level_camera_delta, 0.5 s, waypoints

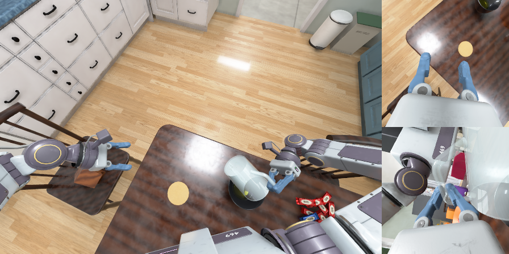R 251 464 -9, -64 -9 -76, -39 89 23, 2. L -202 440 81, 60 79 12, 21 0 -98, 55. Base. Head -12 68. Camera 1448, 0 93 38, 100 0 0

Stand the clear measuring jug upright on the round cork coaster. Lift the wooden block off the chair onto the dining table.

R500500500500500500499 B500500500 E501500
